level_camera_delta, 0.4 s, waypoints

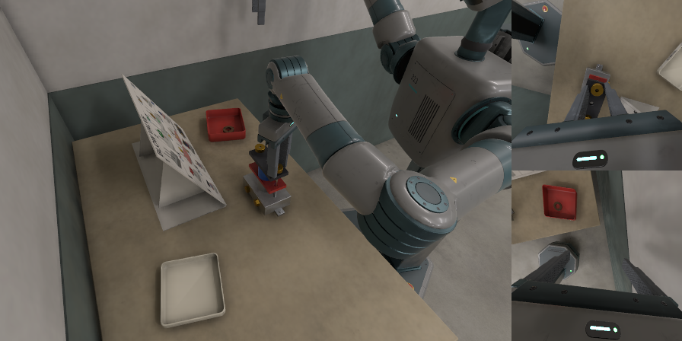R 16 347 1154, 0 100 0, -15 0 99, 128. L 69 535 547, 0 100 0, -59 0 -81, 38. Base. Camera 694, 2 71 71, 100 -2 0

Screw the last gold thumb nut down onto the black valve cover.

R500500500 L500499500499389500500 B500500500
